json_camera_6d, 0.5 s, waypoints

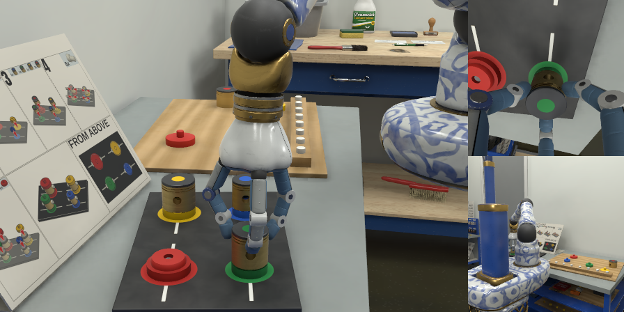R 20 98 715, -5 96 26, 91 15 -39, 41, tips 0 -28 146, 25 15 146, -24 14 146. Base. Camera 399, 0 -94 -34
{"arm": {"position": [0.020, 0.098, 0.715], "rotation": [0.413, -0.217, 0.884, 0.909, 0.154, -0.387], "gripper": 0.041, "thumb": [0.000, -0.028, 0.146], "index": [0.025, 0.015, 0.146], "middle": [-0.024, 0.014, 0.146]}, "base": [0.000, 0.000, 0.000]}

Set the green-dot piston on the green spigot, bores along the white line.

{"arm": {"position": [0.020, 0.096, 0.714], "rotation": [0.413, -0.217, 0.884, 0.909, 0.155, -0.387], "gripper": 0.047, "thumb": [0.000, -0.031, 0.147], "index": [0.028, 0.017, 0.147], "middle": [-0.026, 0.016, 0.147]}, "base": [0.000, 0.000, 0.000]}
